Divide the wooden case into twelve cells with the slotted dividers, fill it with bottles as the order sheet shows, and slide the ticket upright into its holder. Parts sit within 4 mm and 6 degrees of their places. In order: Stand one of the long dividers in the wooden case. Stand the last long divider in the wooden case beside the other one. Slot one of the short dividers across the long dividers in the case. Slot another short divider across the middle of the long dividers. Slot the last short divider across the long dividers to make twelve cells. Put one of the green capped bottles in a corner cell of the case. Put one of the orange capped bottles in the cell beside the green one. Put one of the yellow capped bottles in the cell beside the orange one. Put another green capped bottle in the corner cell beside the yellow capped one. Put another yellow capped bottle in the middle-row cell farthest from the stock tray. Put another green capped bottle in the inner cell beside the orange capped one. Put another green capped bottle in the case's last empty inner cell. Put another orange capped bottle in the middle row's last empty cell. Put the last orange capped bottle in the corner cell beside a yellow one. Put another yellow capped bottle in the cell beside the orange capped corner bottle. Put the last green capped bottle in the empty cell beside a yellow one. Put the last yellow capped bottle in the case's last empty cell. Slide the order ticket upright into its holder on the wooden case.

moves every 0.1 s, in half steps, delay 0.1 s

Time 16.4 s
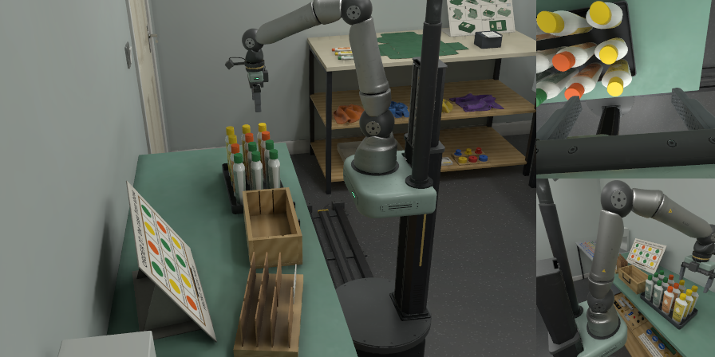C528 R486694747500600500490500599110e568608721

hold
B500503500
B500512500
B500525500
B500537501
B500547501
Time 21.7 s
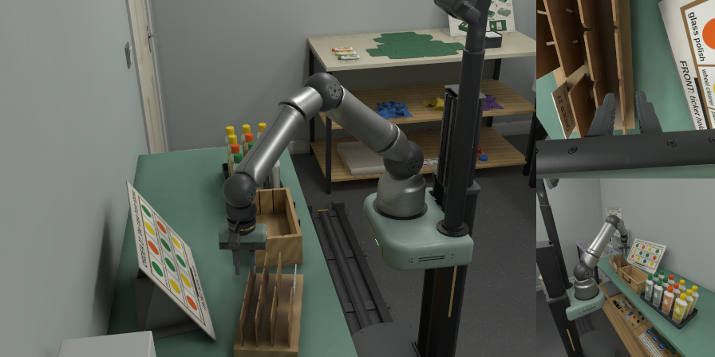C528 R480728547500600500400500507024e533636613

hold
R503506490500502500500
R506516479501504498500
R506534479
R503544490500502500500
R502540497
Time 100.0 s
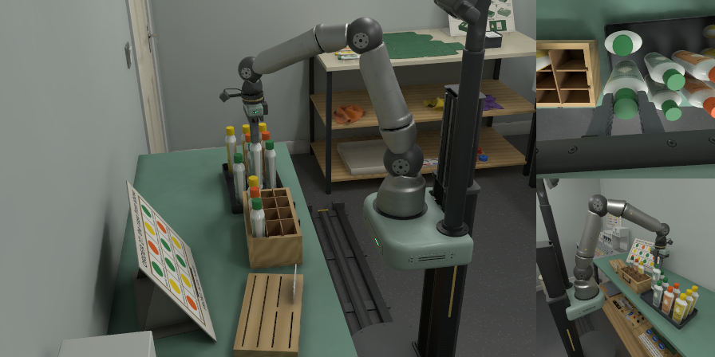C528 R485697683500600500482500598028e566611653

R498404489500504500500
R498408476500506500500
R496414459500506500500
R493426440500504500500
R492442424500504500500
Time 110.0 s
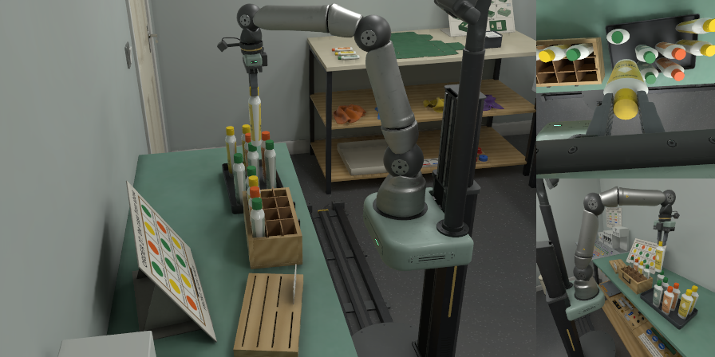C528 R486661683500600501486499599028e571609652

R508498393500502500500
R511498393
R512498391
R515500394
R519500394500502500500
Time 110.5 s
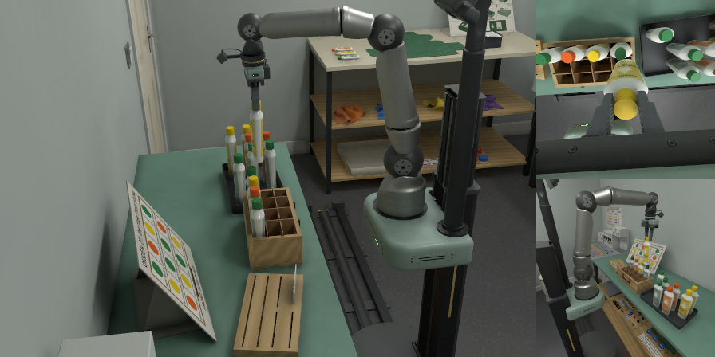C528 R488661654500600501488499599028e579607645

R519498394
R521498393
R521500396498502499500
R521500396
R520498400500502500500
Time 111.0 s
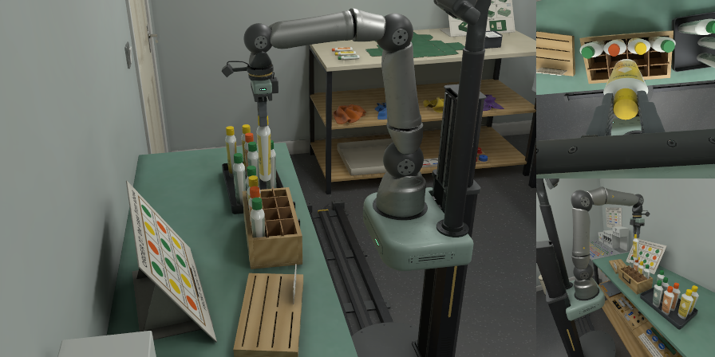C528 R494662624500600501489499599028e583606641

R516498419
R511498443
R503500470
hold
R500498500
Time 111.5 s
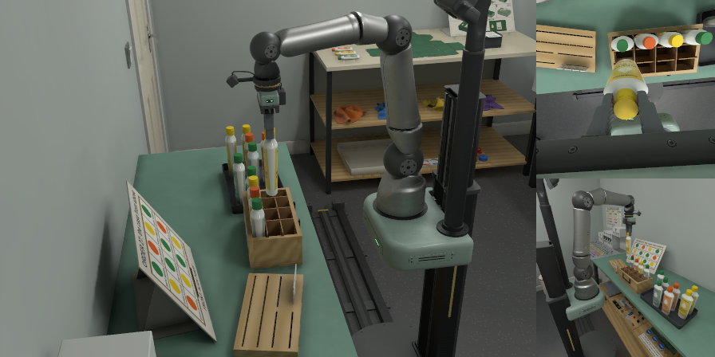C528 R498662605500600501490499600028e582607639

hold
R500502500
R500520500
R502540501497498500500
R502566501
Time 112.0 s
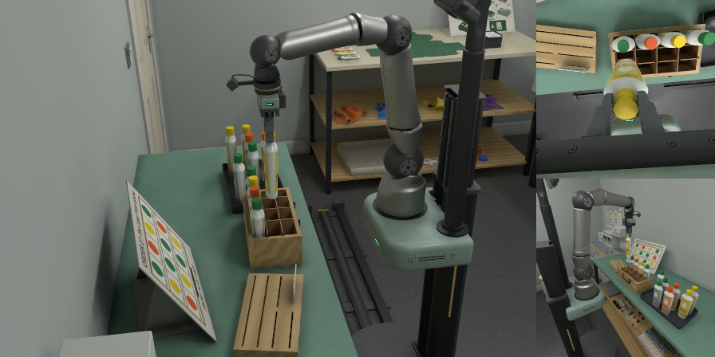C528 R498665605500600500490500600028e582607639

R499586502
R500590500
R500582500
R502568501
R500560500
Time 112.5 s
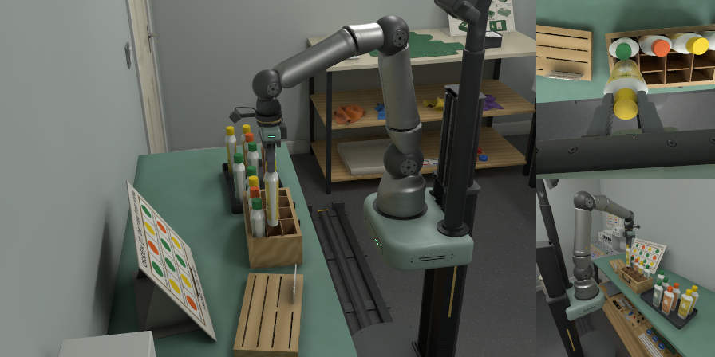C528 R498687605500600500490500599028e580607639

R500564500
R500572500
R500574500
R500570500
R500554500
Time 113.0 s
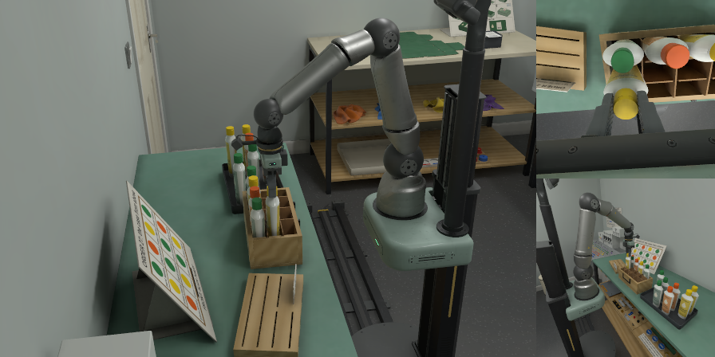C528 R498707605500600500490500599028e573608638

R503536500
R503516500
R500504500
hold
R500498500
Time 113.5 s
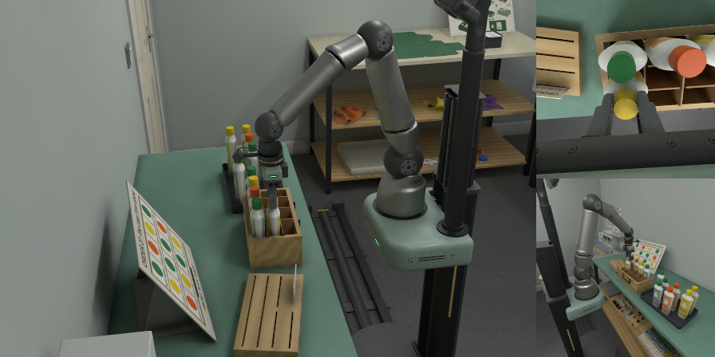C528 R498714605500600500490500599028e569609638

R500500500500500500526
hold
hold
hold
hold
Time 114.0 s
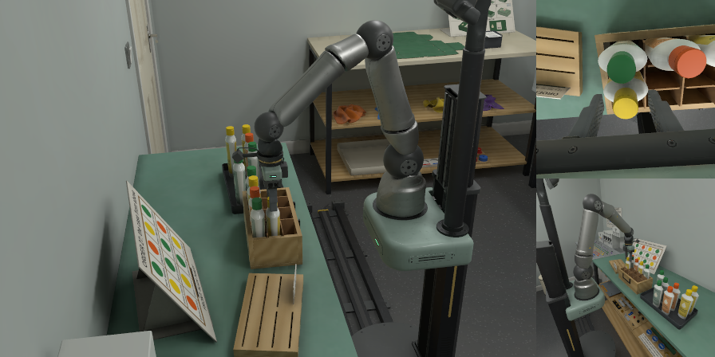C528 R498714605500600500490500599054e569609638

hold
hold
R500476500
R498454506
R488454536500498500500
R475468569
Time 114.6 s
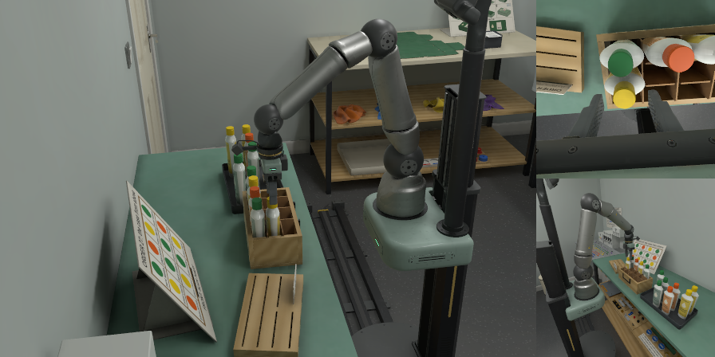C528 R497707606500600499489500599054e572609638

R469484587
R469496592500498500500
R466502595
R468502596
R468502596500498500500
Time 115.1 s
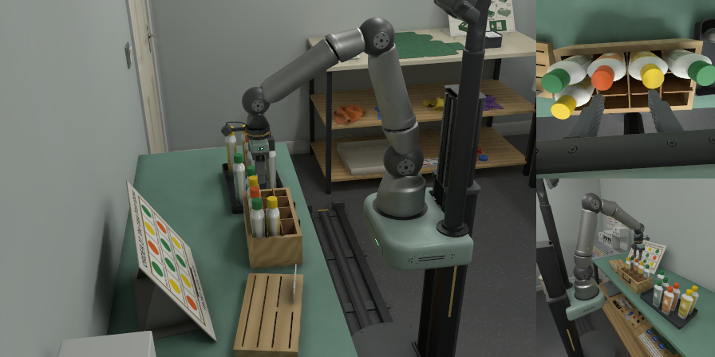C528 R489705631500600499488501599054e571609642

R467502593e474508528
R467502593e472510531
R468502596503498500500
R468502596
R467502593
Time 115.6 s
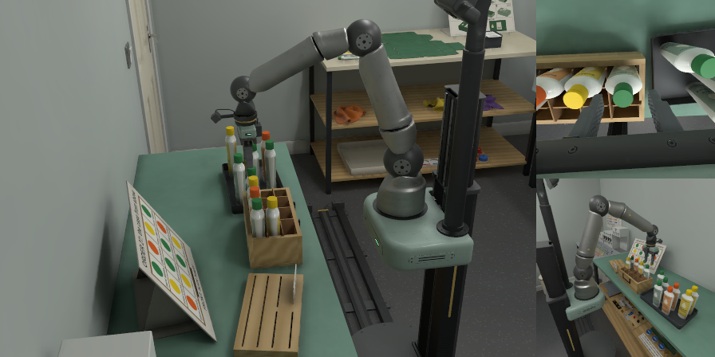C528 R480705657501600500486500599054e564611649

R467502593
R470502590500498500500
R477502570
R484502548
R490500523502500501500
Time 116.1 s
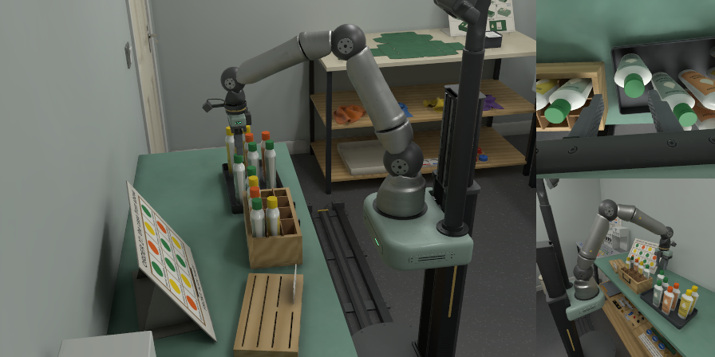C528 R472706679501600499485501599054e554616658

R497500508
hold
hold
R498522499
R498542499500498500500
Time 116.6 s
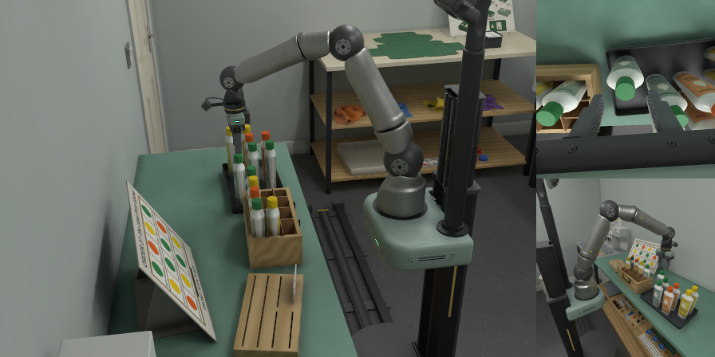C528 R471706681500600500485500599054e553617659

R498548499
R500542500
R500526500
hold
hold
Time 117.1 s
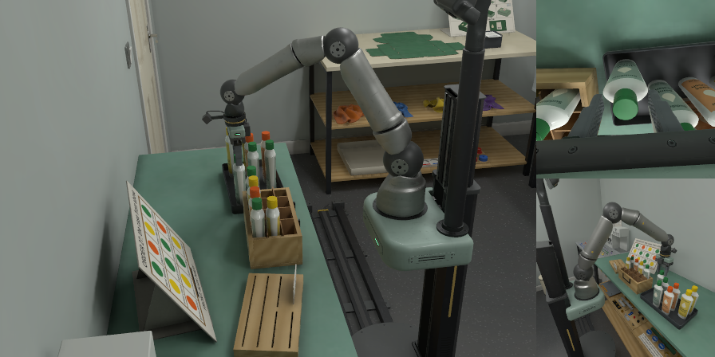C528 R471716681500600500484500599054e550619660

R500498500499500502460
R500500500499500502460
R500500500500500500460
R500500500500500500472
hold
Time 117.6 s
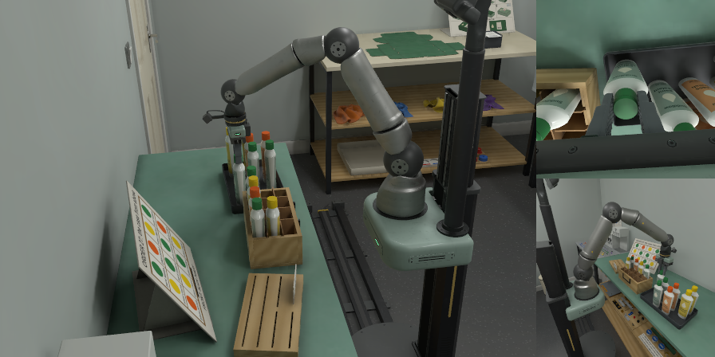C528 R471716681500600500484500599028e550619660

hold
hold
R500482500
R500458500
R500430500
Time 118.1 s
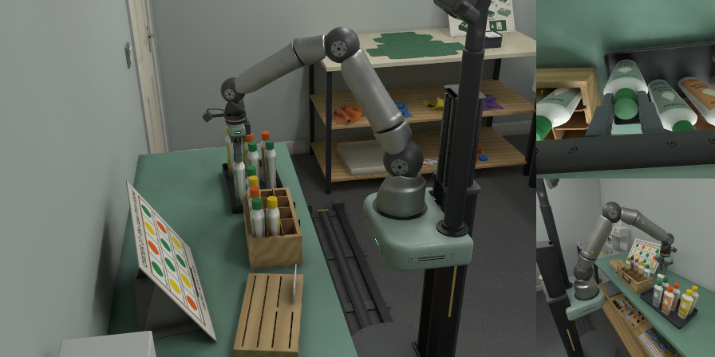C528 R471713681500600499484501599028e551618660

R500412500
R500402500
R500402500
R501400496
R504400488502502501500
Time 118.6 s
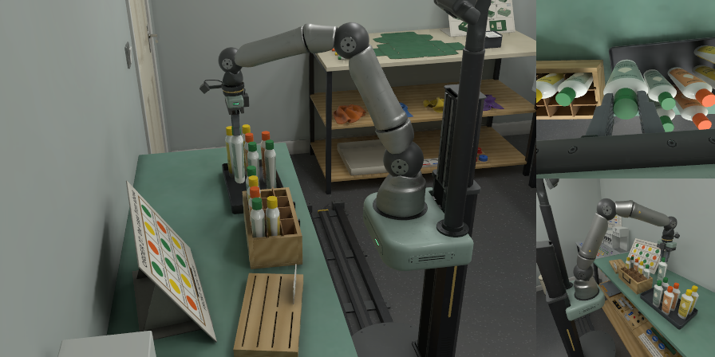C528 R471689681500600499484501599028e557615657

R508404473
R511412458501502498500
R514426438
R518444423500502500500
R523462412500504500500
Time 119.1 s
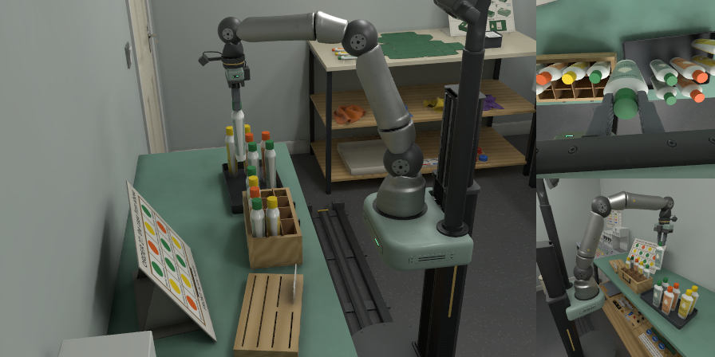C528 R474665669500600500485500599028e562612653

R530478407
R534490405500502500500
R540496407
R543498410500502500500
R546498412
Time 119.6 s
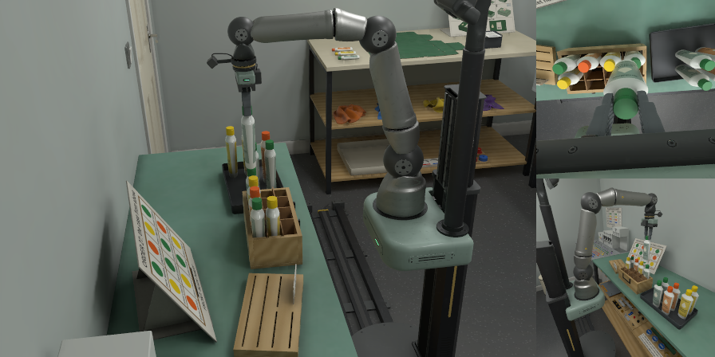C528 R483661644500600501488499599028e572608646

R549500415498502499500
R549500419
R539498435500502500500
R527498455
R512500477
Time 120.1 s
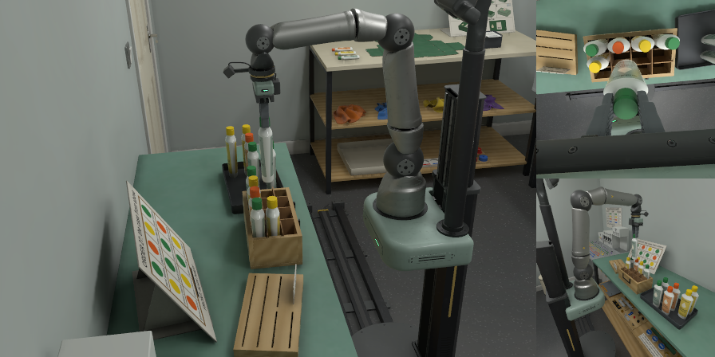C528 R496661623500600501490499599028e583606641

R503500492
R500498500
hold
R500502500
R500518500
R500540500499502502500
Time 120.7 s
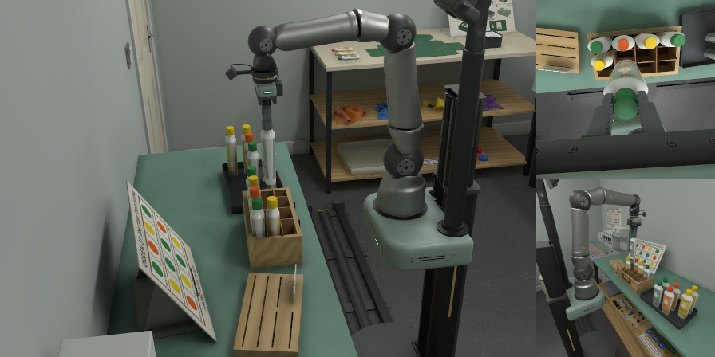C528 R496662622500600501490499599028e585606641

R500568500
R500586500
R500590500498500499500
R500582500
R500570500
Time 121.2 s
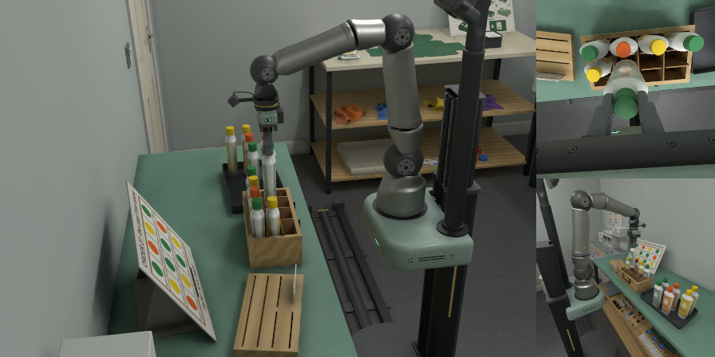C528 R496683622500600499491501600028e584606641

R500560500
R502564501
R502572501
R500574500
R500570500
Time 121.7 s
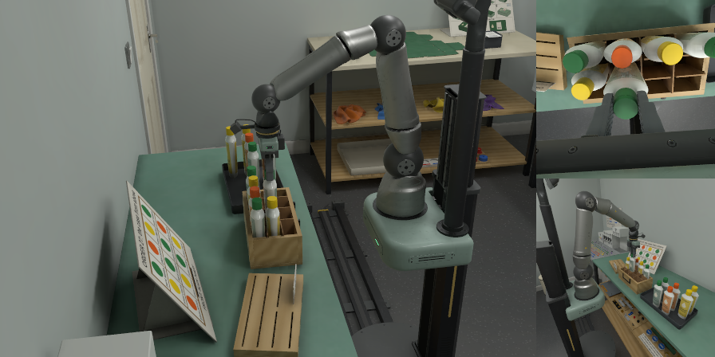C528 R496703622500600499491501600028e578607641

R500554500
R501536498
R501518498
hold
hold
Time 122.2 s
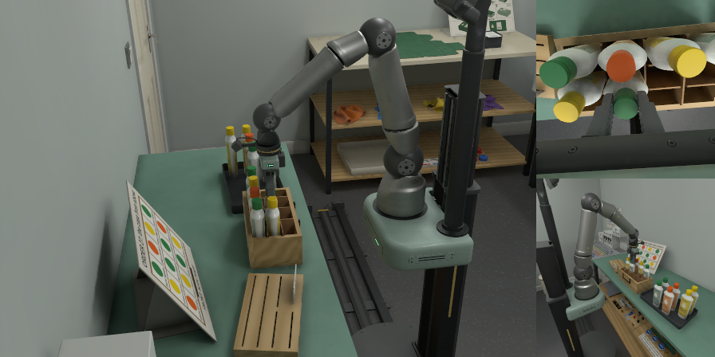C528 R496714621500600499491501600028e572609641

R500500500500500500526
hold
hold
hold
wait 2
R500474500
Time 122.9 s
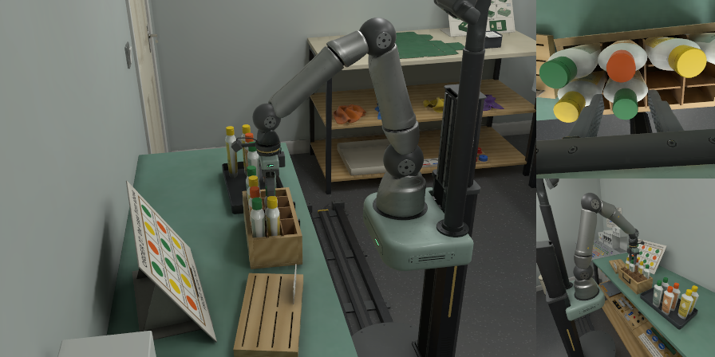C528 R496714621500600499491501600054e572609641

R500452507
R501454541
R501470576500498500500
R501484596
R500494600500498500500
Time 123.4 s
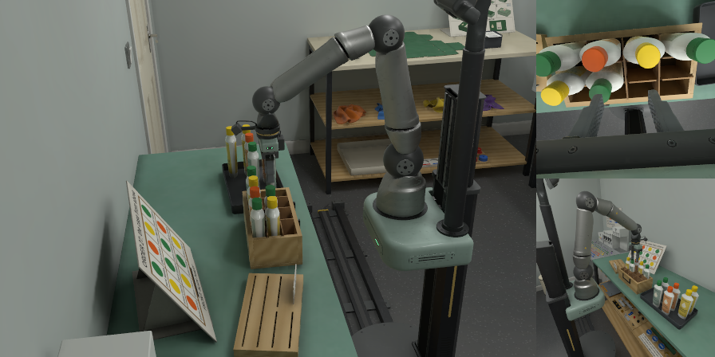C528 R496705633500600499490501600054e577607642

R500502603500498500500
R500502603502498501500
R500502603503498500500
R500502603501498498500
R500502603500498500500
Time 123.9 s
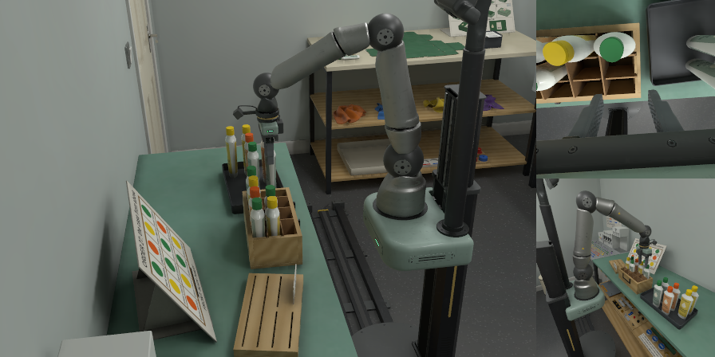C528 R496705661500600500488500599054e578607646

R502502604502498501500
R500502603502498501500
R500502603501498498500
R500502603501496498500e475512539
R499502597
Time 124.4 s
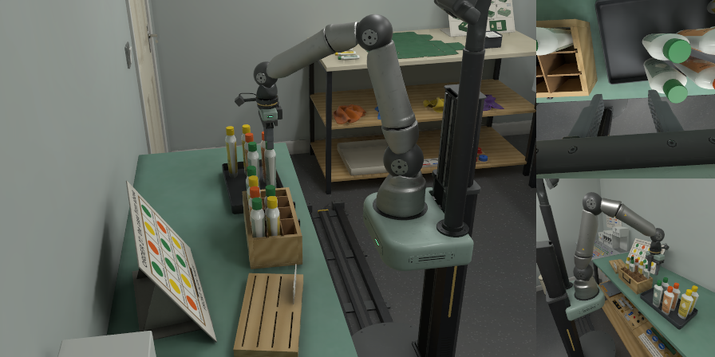C528 R496705689500600500486500599054e572609653

R501502578
R500502553
R500500527
hold
R500500500
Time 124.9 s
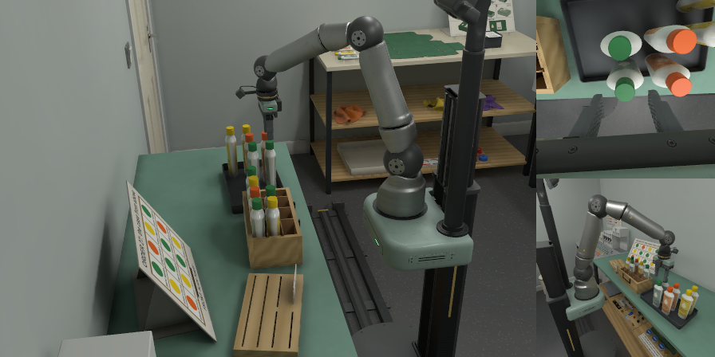C528 R496705705500600500485500599054e567612661

hold
R500504500
R501520498500498500500
R502538497
R500546497
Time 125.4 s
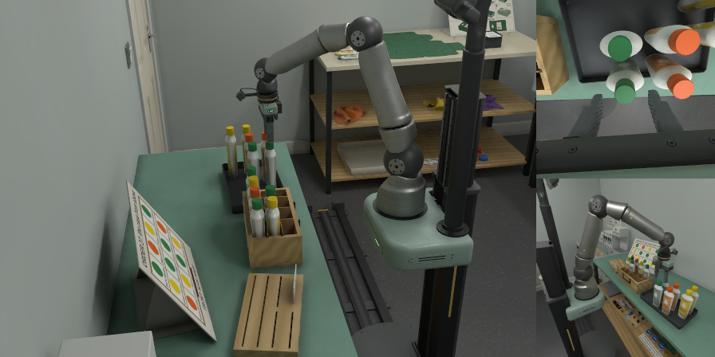C528 R496709705500600500484500599054e567612661

R498544499
R500526500
hold
hold
R500500500500498500460
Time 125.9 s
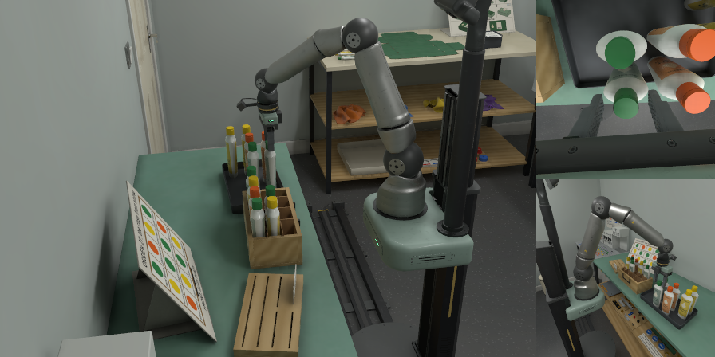C528 R496716704500600500484500599054e564613663

R500500500500498500460
R500500500500500500460
R500500500500500500490
R500500500500500500490
R500500500500500500490
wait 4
R500482500
R500460500
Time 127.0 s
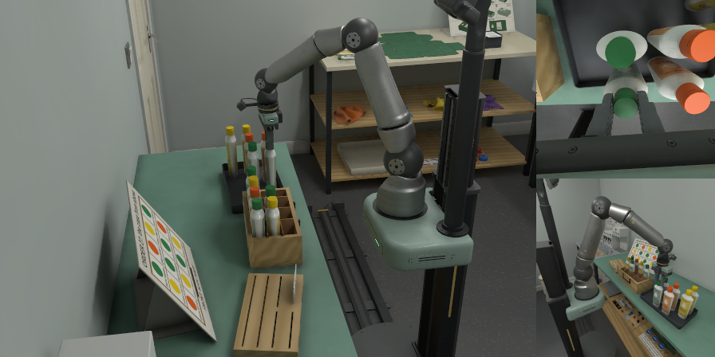C528 R496716705500600500483500599028e564613663

R500432500
R500410500
R500402500
R500400497
R497398488502502501500
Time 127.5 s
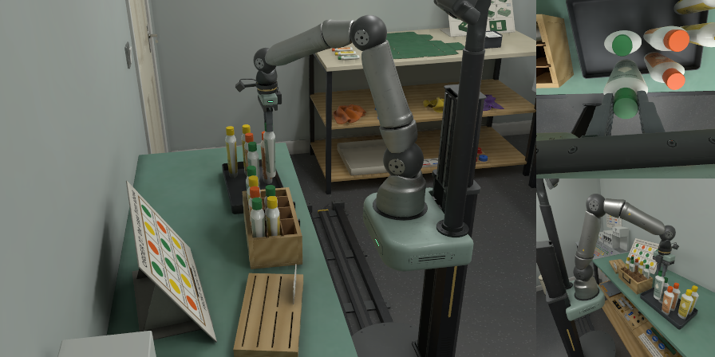C528 R496697704500600500483500599028e570611659

R496398472
R493408447500502500500
R487424425500504500500
R483440410
R485454401500502500500
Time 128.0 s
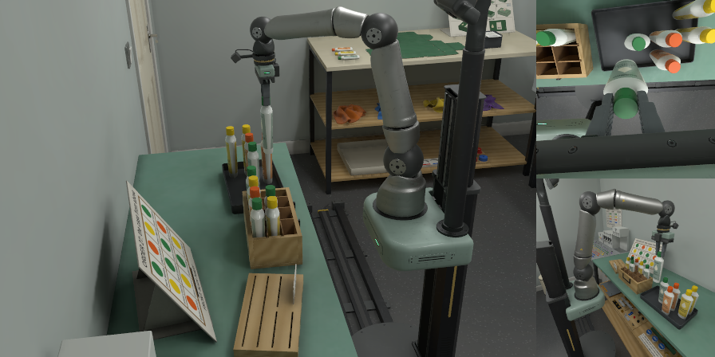C528 R495671693500600501485499599028e576608653

R487466395
R492476391499502502500
R499482389499504502500
R506486389
R507490390498502499500
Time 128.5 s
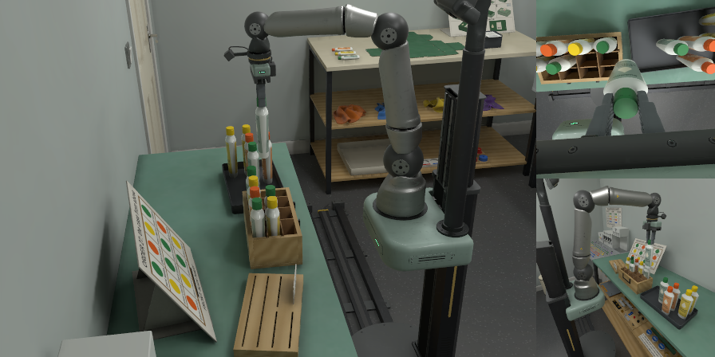C528 R492663664499600501488499599028e581607646

R512494394498502499500
R511498413500502500500
R507498438
R503498470
hold
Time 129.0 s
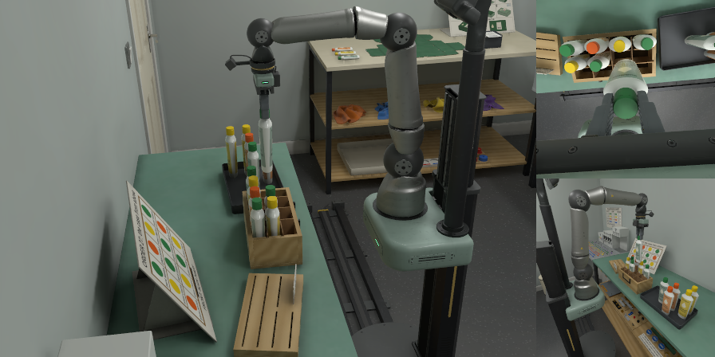C528 R495661639499600501490499599028e585606643

hold
R500500500
R500502500
R498518499
R497540500498502499500
